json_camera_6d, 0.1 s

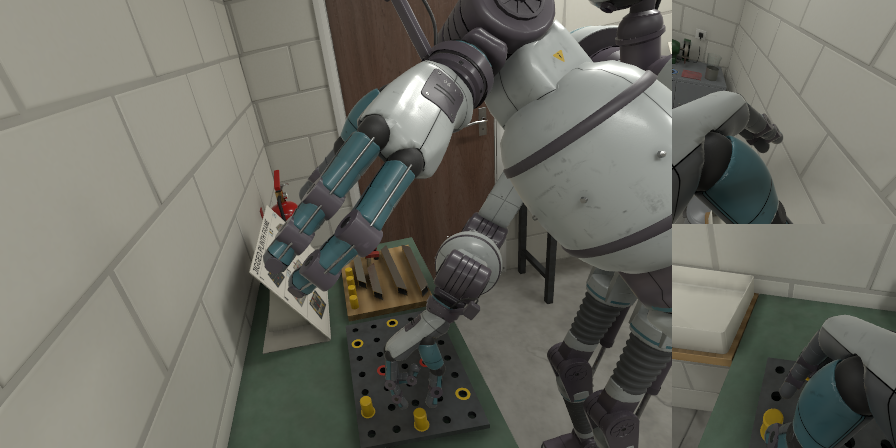R 155 336 750, 14 99 3, -97 13 19, 18, tips 21 31 153, 23 85 155, 9 54 92. L -25 -5 327, -68 66 32, 4 -40 91, 119, tips 21 14 152, 30 -130 154, 6 -130 154. Base. Camera 1596, -19 -88 -44
{"right": {"position": [0.155, 0.336, 0.750], "rotation": [-0.189, 0.057, -0.980, -0.972, 0.133, 0.195], "gripper": 0.018, "thumb": [0.021, 0.031, 0.153], "index": [0.023, 0.085, 0.155], "middle": [0.009, 0.054, 0.092]}, "left": {"position": [-0.025, -0.005, 0.327], "rotation": [-0.730, -0.636, -0.251, 0.037, -0.404, 0.914], "gripper": 0.119, "thumb": [0.021, 0.014, 0.152], "index": [0.030, -0.130, 0.154], "middle": [0.006, -0.130, 0.154]}, "base": [0.000, 0.000, 0.000]}

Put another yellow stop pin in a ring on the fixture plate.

{"right": {"position": [0.146, 0.308, 0.772], "rotation": [-0.244, 0.058, -0.968, -0.963, 0.103, 0.249], "gripper": 0.017, "thumb": [0.022, 0.031, 0.153], "index": [0.022, 0.084, 0.155], "middle": [0.009, 0.054, 0.092]}, "left": {"position": [-0.025, -0.005, 0.328], "rotation": [-0.730, -0.635, -0.251, 0.037, -0.404, 0.914], "gripper": 0.119, "thumb": [0.021, 0.013, 0.152], "index": [0.030, -0.130, 0.154], "middle": [0.006, -0.130, 0.154]}, "base": [0.000, 0.000, 0.000]}
